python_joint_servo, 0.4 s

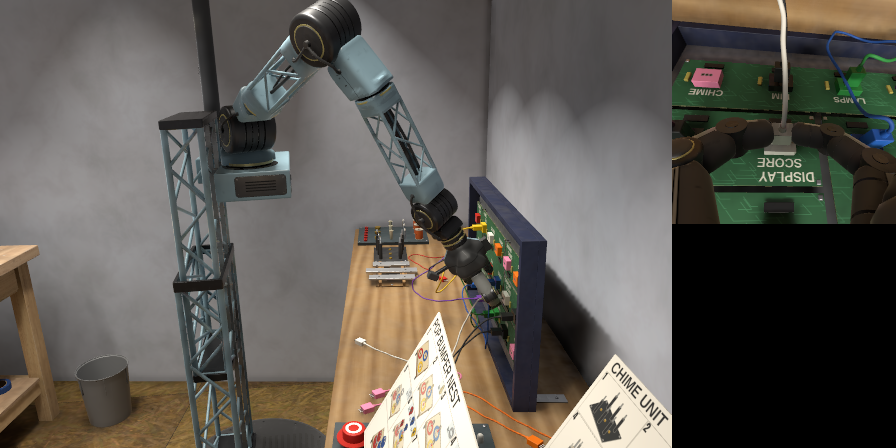R joints 65 59 29 112 8 -9 -145, 649 -388 192, 52 -3 -85, 11 99 3, 13, tips 0 -21 157, 30 126 156, 0 16 159, -30 125 156. Torso joints 810. Base. Camera 187 -1568 753, 7 96 -28, 100 -9 -5
arm.servo_j([1.128, 1.026, 0.514, 1.957, 0.145, -0.163, -2.526])
arm.gripper.move(0.013)
arm.move_thumb(0.000, -0.021, 0.157)
arm.move_index(0.030, 0.126, 0.156)
arm.move_middle(0.000, 0.016, 0.159)
arm.move_ring(-0.030, 0.125, 0.156)
torso.move(0.810)
base.move(0.000, 0.000, 0.000)

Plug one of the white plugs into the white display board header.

arm.servo_j([1.104, 1.031, 0.504, 1.932, 0.151, -0.150, -2.520])
arm.gripper.move(0.000)
arm.move_thumb(0.000, 0.002, 0.143)
arm.move_middle(0.000, -0.019, 0.134)
arm.move_ring(-0.030, 0.127, 0.154)
